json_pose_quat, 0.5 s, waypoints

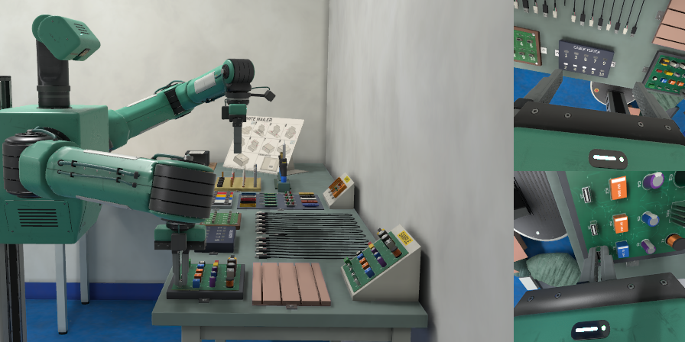R 355 -127 36, 0 -1 -100, 100 -3 0, 6. L 481 281 291, 0 0 -100, 0 -100 0, 110. Camera 487 -1586 503, 3 99 -15, 100 -2 1
{"right": {"position": [0.355, -0.127, 0.036], "rotation": [0.004, 0.716, 0.698, -0.005], "gripper": 0.006}, "left": {"position": [0.481, 0.281, 0.291], "rotation": [0.000, 1.000, 0.000, 0.000], "gripper": 0.110}}

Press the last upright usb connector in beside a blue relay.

{"right": {"position": [0.356, -0.126, 0.038], "rotation": [0.002, 0.716, 0.698, -0.006], "gripper": 0.018}, "left": {"position": [0.482, 0.281, 0.291], "rotation": [0.000, 1.000, 0.000, -0.001]}}
